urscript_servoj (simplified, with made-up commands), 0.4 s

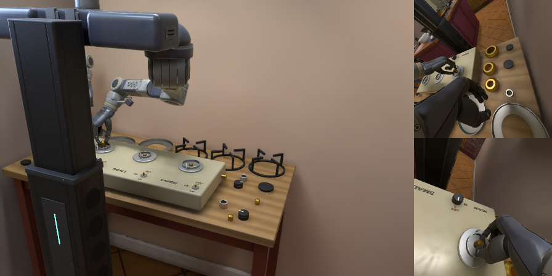R joints -27 65 -75 44 100 -81 -91, 306 219 112, 0 0 -100, -91 42 0, 6, tips 15 32 124, 15 62 126, 6 44 74, -10 40 66, -21 39 60. L joints 51 86 -109 43 112 -99 -159, 473 454 158, 15 8 -99, 85 49 17, 21, tips 15 -29 124, 23 -65 125, 6 -65 126, -10 -40 66, -21 -39 60. Torso joints 663. Base. Camera -706 -613 637, 87 32 -37, 36 -93 3
right: servoj([-0.4793, 1.1390, -1.3139, 0.7701, 1.7413, -1.4084, -1.5860])
right: rq_move(240)
right: set_thumb([0.015, 0.032, 0.124])
right: set_index([0.015, 0.062, 0.126])
right: set_middle([0.006, 0.044, 0.074])
right: set_ring([-0.010, 0.040, 0.066])
right: set_little([-0.021, 0.039, 0.060])
left: servoj([0.8837, 1.5025, -1.9064, 0.7473, 1.9473, -1.7319, -2.7829])
left: rq_move(200)
left: set_thumb([0.015, -0.029, 0.124])
left: set_index([0.023, -0.065, 0.125])
left: set_middle([0.006, -0.065, 0.126])
left: set_ring([-0.010, -0.040, 0.066])
left: set_little([-0.021, -0.039, 0.060])
set_torso([0.663])
set_base([0.000, 0.000, 0.0000])

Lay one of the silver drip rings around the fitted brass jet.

right: servoj([-0.2570, 1.0546, -1.3986, 1.1302, 1.5483, -1.0865, -0.9696])
right: rq_move(255)
right: set_thumb([0.017, 0.047, 0.119])
right: set_index([0.018, 0.045, 0.120])
right: set_middle([0.006, 0.044, 0.071])
right: set_ring([-0.010, 0.041, 0.063])
right: set_little([-0.021, 0.039, 0.058])
left: servoj([0.8837, 1.5032, -1.9062, 0.7483, 1.9475, -1.7322, -2.7820])
left: rq_move(199)
left: set_index([0.023, -0.065, 0.126])
